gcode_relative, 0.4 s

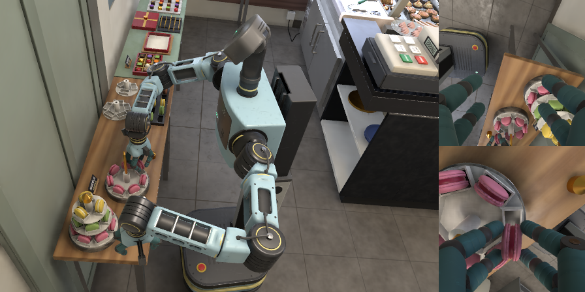R 403 -40 90, 0 0 -100, -80 -60 0, 17, tips 19 -16 131, 19 17 131, -19 16 131, -19 -18 131. L 411 374 241, 2 -21 -98, 99 11 0, 63, tips 19 40 131, 19 -40 131, -19 -40 131, -19 40 131. Base. Camera 378 896 1203, -19 -66 -73, -98 16 11

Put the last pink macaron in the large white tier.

T1 G91 G1 X-1.0 Y-0.9 Z-0.1 A0.0 B0.0 C0.0 S1.9
